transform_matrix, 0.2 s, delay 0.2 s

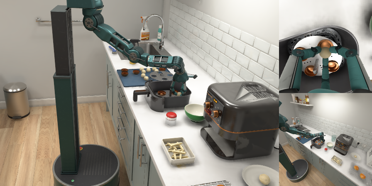R 642 -185 75, 5 -1 -100, -59 -80 -2, 26, tips 0 -21 151, 18 10 151, -19 11 151. Base. Camera 255 -1823 878, 7 90 -44, 100 -5 5
matrix: 0.804 -0.593 0.047 0.642 -0.594 -0.805 -0.012 -0.185 0.045 -0.018 -0.999 0.075; gripper: 0.026; thumb: 0.000 -0.021 0.151; index: 0.018 0.010 0.151; middle: -0.019 0.011 0.151
base: 0.000 0.000 0.000

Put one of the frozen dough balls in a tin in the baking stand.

matrix: 0.804 -0.593 0.048 0.645 -0.593 -0.805 -0.013 -0.184 0.047 -0.018 -0.999 0.068; gripper: 0.011; thumb: 0.000 -0.017 0.149; index: 0.012 0.006 0.148; middle: -0.012 0.007 0.148
